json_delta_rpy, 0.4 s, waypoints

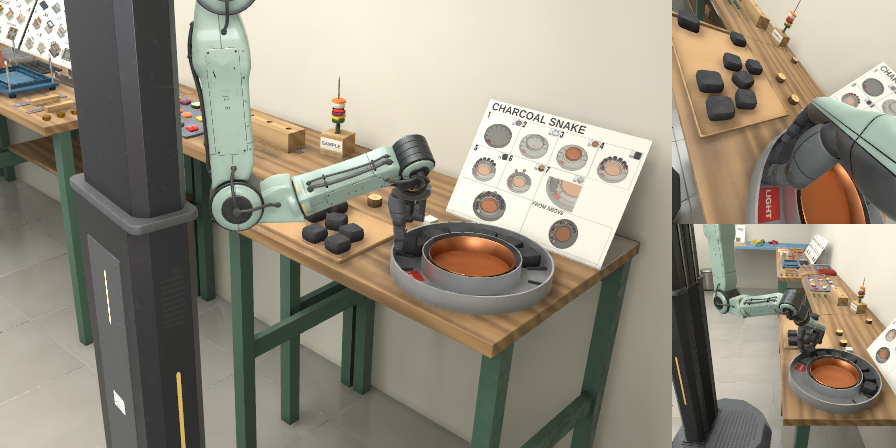R 448 -82 71, 0 1 -100, 74 68 1, 26, tips 20 25 149, 19 87 150, 8 54 76, -13 51 67. Base. Camera -647 -1196 836, 57 70 -43, 78 -63 3

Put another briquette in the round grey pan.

{"arm": {"position": {"x": 0.1, "y": -5.0, "z": -4.8}, "rotation": {"roll": -0.3, "pitch": 0.0, "yaw": -0.4}, "grip": 0.10, "thumb": {"thumb_x": 0.9, "thumb_y": 11.6, "thumb_z": -2.0}, "index": {"index_x": 1.5, "index_y": -11.6, "index_z": -1.9}, "middle": {"middle_x": 0.0, "middle_y": -0.1, "middle_z": 0.2}, "ring": {"ring_x": 0.0, "ring_y": -0.2, "ring_z": 0.4}}}
